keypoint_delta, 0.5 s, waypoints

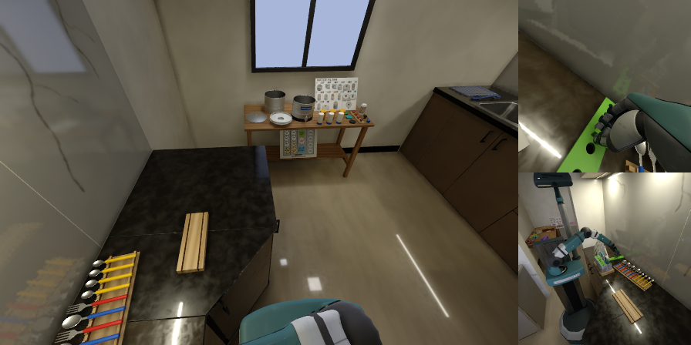R -490 762 -186, 14 98 -14, -99 13 -8, 2, tips 15 39 124, 24 56 125, 6 56 126. Base. Camera 820, 0 69 72, 100 0 0

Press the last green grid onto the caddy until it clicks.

R500484500495501500504500500t502521491i498490496m500490495 B500500500
